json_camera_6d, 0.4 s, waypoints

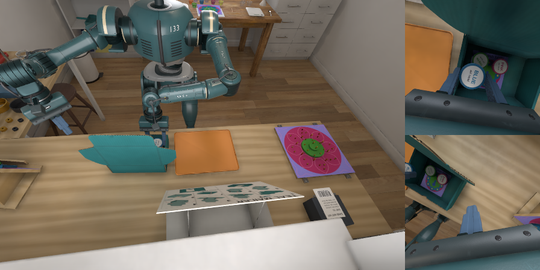R -469 -16 628, 12 71 69, -67 57 -47, 0. L -197 32 782, -5 81 59, -100 0 -9, 52. Base. Camera 774, 6 -59 -80
{"right": {"position": [-0.469, -0.016, 0.628], "rotation": [0.730, 0.408, -0.549, -0.673, 0.573, -0.468], "gripper": 0.000}, "left": {"position": [-0.197, 0.032, 0.782], "rotation": [0.077, 0.591, -0.803, -0.996, 0.004, -0.093], "gripper": 0.052}, "base": [0.000, 0.000, 0.000]}

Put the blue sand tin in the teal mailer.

{"right": {"position": [-0.469, -0.016, 0.628], "rotation": [0.729, 0.407, -0.550, -0.673, 0.573, -0.468], "gripper": 0.000}, "left": {"position": [-0.259, 0.033, 0.820], "rotation": [0.052, 0.591, -0.805, -0.997, -0.017, -0.078], "gripper": 0.046}, "base": [0.000, 0.000, 0.000]}
